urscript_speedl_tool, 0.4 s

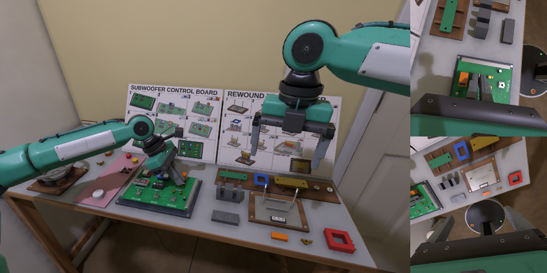R 165 233 325, 0 100 0, 92 0 -38, 110. L -82 424 456, 49 86 -11, -22 0 -98, 5. Base. Camera 479, 0 50 87, 100 0 0

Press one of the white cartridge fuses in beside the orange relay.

speedl(in_tool([0.000, 0.000, 0.000, 0.00, 0.00, 0.00]), a=5) # right
rq_move(0) # right
speedl(in_tool([-0.005, 0.002, 0.012, 0.00, 0.00, 0.00]), a=5) # left
rq_move(255) # left
set_base([0.000, 0.000, 0.000])
